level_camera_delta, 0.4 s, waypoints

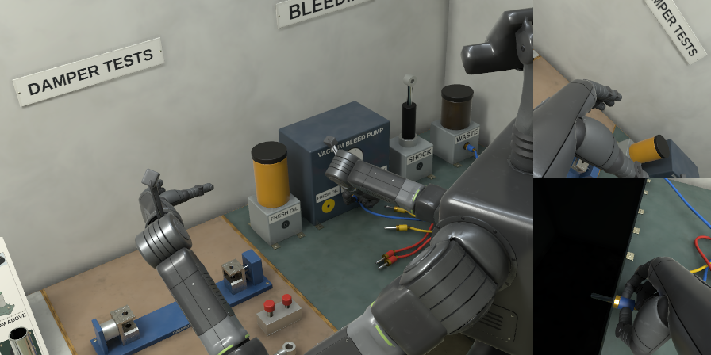R 142 1087 1527, -28 90 33, 90 13 42, 0, tips 12 37 104, 18 61 107, 7 45 63, -11 43 55, -22 42 50. L -222 736 1118, 49 17 86, 87 -21 -45, 96, tips 15 12 123, 21 -106 124, 4 -106 125, -13 -107 122, -28 -104 102. Base. Camera 1124, -5 54 84, 100 8 0

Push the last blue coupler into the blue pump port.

R501500498500500500499t509524482i507472479m500500500r501500499l501500500 L499501501500500500500 B500500500
